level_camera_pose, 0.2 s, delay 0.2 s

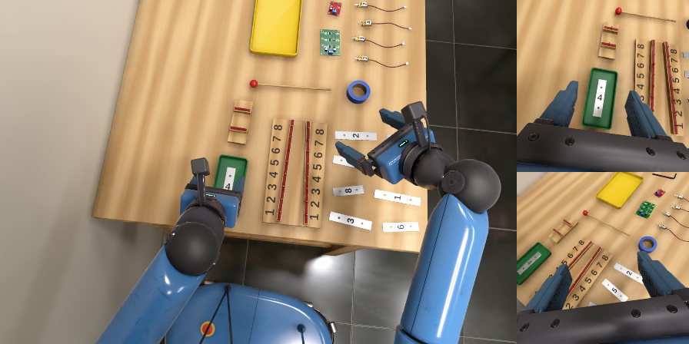R 204 662 255, -40 69 61, 80 -7 60, 94. L -64 732 181, 10 77 63, 99 0 -16, 68. Camera 1660, 1 96 26, 100 -1 0
R551665314460569561580493560094 L484683295510577563599500484068

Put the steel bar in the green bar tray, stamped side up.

R551666314 L484681295510577563599501484070
